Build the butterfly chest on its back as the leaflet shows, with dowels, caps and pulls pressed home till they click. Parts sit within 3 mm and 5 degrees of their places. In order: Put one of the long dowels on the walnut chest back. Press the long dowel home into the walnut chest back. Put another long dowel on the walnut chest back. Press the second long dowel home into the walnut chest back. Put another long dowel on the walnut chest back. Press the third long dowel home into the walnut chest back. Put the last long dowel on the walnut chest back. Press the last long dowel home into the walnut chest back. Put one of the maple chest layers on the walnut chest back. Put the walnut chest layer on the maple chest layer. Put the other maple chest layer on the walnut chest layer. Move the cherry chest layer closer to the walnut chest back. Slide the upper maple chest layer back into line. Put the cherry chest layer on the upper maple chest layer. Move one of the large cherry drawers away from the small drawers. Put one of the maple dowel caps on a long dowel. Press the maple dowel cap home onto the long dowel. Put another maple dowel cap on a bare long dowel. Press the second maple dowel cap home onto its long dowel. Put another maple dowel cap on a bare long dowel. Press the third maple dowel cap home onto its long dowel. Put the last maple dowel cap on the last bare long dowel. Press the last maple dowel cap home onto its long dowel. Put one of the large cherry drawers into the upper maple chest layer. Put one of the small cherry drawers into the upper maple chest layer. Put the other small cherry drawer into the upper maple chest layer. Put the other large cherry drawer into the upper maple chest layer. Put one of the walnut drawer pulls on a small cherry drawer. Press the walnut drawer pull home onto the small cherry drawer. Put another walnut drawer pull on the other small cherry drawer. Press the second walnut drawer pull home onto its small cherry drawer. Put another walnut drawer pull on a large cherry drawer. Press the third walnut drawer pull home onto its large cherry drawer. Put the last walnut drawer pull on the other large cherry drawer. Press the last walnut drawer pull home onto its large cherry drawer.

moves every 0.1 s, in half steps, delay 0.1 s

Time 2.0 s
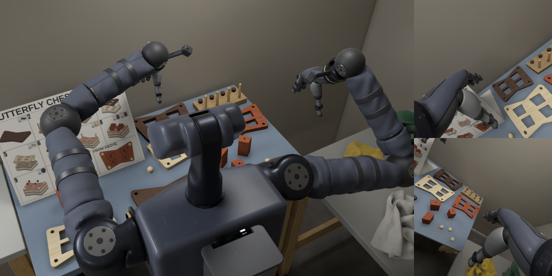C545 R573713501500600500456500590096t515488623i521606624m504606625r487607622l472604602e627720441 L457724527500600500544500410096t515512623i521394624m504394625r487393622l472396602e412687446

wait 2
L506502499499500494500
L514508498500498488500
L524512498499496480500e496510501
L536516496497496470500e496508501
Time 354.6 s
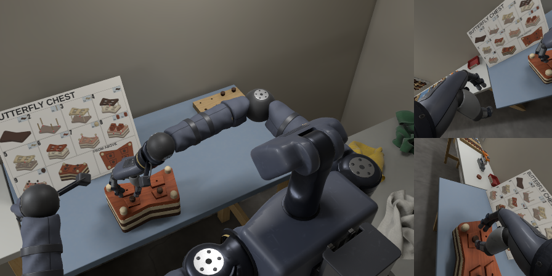C545 R442759452500600500401500515029t515525625i524569626m506569625r490541560l478540555e535710490 L405727404500600500566500425050t515486624i523421626m506420625r490459566l479461559e436716316

R490516502l501499504
R498518500500500500500i500499500r500500504
R500524502
R500530502
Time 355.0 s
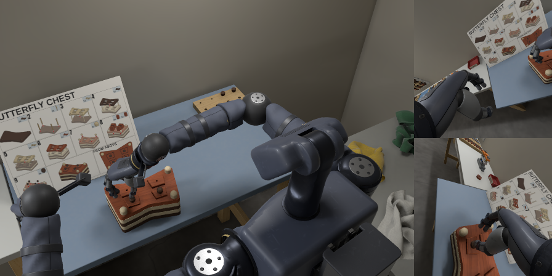C545 R440761452500600500401500515029t514525624i524569626m506569625r490540565l479539559e534711489 L405727404500600500566500425050t515486624i523421626m506420625r490459566l479461559e436716315

Rt501500500
R498530502
hold
hold
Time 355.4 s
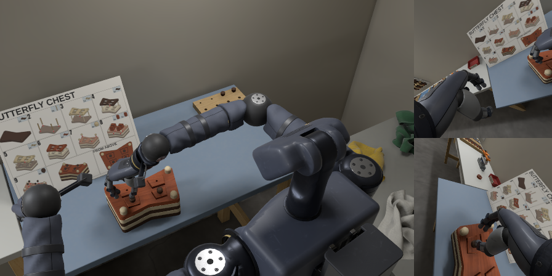C545 R440761452500600499401500515029t514525624i524569626m506569625r490540566l479539559e534712489 L405727403500600500566500425050t515486624i523421626m506420625r490459566l479461559e436716315

Rt502499501
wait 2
R498502502t503498502i500501500m500501500
R499476506
R505462517500504502500t502497501e514472510
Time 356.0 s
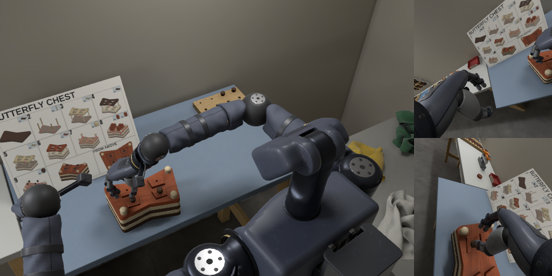C545 R440759453501600500401501515031t516523625i524569626m506570625r490540566l479539559e534711489 L405728404500600500566500425050t515486624i523421626m506420625r490459566l479461559e436716316

R520460533500508502500t499500500
R536472559500512502500t499501499
R546486582500514500500t499501499
R551498597500514500500
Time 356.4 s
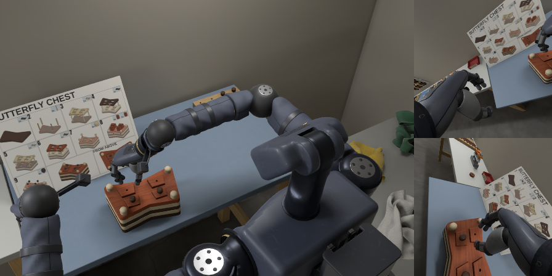C545 R446753464500600500403500523031t516524625i524569626m506570625r490540566l479539559e542707496 L405727403500600500566500425050t515486624i523421626m506420625r490459566l479461559e436715315

R551506599500514500500e569502547
R553508597500514500500e568502541
R552508595500516500500e565504536
R553510597500516500500e564506532
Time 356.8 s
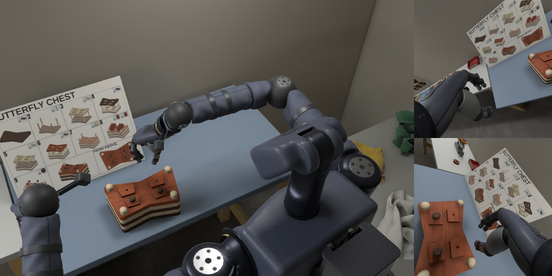C545 R457755485500600500406500534031t516524624i524569626m506570625r490540566l479539559e557708505 L405727404500600500566500425050t515486624i523421626m506420625r490459566l479461559e436716315

R553510597500514498500
R553512597500514498500
R553510597500516500500
R553508597502516500500
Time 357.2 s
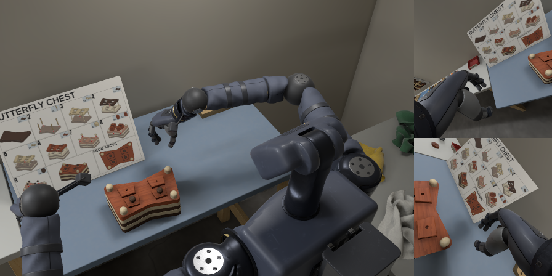C545 R469757506500600499410500544031t516524624i524569626m506570625r490540566l479539559e571710511 L405727404500600500566500425050t515486624i523421626m506420625r490459566l479461559e436715315

R553508597502514500500e553506514
R551510597500514500500e548502510
R551512597500516500500
R553512597500516500500
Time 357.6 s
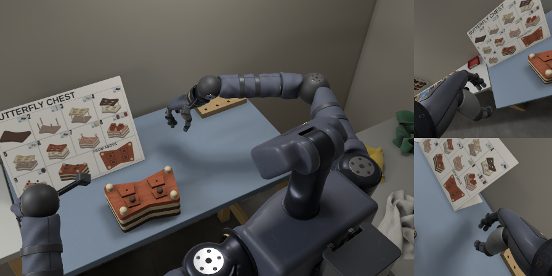C545 R480759527500600500416500554031t516524624i524569626m506570625r490540566l479539559e581712513 L405727404500600500566500425050t515486624i523421626m506420625r490459566l479461559e436715315

R553510597500516500500
R553508597500514500500
R551510597502514500500
R551510597502516500500e522504500
